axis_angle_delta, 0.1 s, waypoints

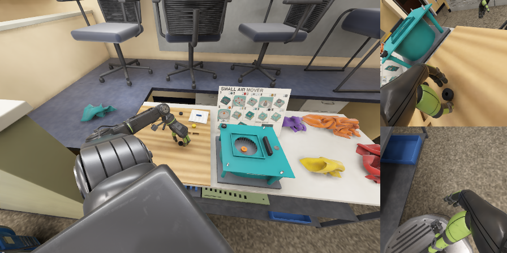R 140 -259 501, 16 70 -69, 55 -65 -53, 96, tips 15 -12 123, 21 106 124, 4 106 125, -13 107 122, -28 104 102. L 322 453 802, 0 0 -100, -41 91 -1, 42, tips 15 -18 124, 24 -75 125, 6 -75 126, -10 -40 66, -21 -39 60. Base. Head 50 47. Camera 70 63 1426, 44 53 -73, 77 -64 0

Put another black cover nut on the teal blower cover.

right position: 0.0 0.0 0.0; thumb: 0.0 0.0 0.0; index: 0.0 0.0 0.0; middle: 0.0 0.0 0.0; ring: 0.0 0.0 0.0; little: 0.0 0.0 0.0
left position: 0.0 0.0 -0.9; rotation: -0.07 -0.27 -0.96 0.2; gripper: 3.3; thumb: 0.0 -0.4 0.0; index: 0.0 0.4 0.0; middle: 0.0 0.5 0.0; ring: 0.0 -0.1 -0.1; little: 0.0 0.0 0.0
base: 0.0 0.0 0.0
head: -0.6 -0.1
